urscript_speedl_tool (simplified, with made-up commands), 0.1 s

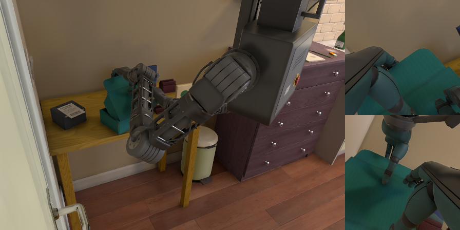R -96 625 1109, -67 61 44, -35 -77 53, 96, tips 15 -12 123, 21 105 124, 4 106 125, -12 107 122. L -197 568 1151, -30 89 35, 58 46 -67, 96, tips 15 10 124, 20 -104 125, 4 -102 125, -13 -103 122. Base. Camera 752, 4 53 85, 100 -7 0

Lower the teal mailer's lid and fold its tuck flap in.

right: speedl(in_tool([0.039, -0.024, 0.069, -0.21, 0.03, 0.14]), a=5)
right: rq_move(0)
right: set_thumb([0.000, 0.000, 0.000])
right: set_index([0.000, 0.000, 0.000])
right: set_middle([0.000, 0.000, 0.000])
right: set_ring([0.000, 0.000, 0.000])
left: speedl(in_tool([0.000, 0.000, 0.000, 0.00, 0.00, 0.00]), a=5)
left: rq_move(5)
left: set_thumb([0.000, 0.000, 0.000])
left: set_index([0.000, 0.000, 0.000])
left: set_middle([0.000, 0.000, 0.000])
left: set_ring([0.000, 0.000, 0.000])
set_base([0.000, 0.000, 0.00])
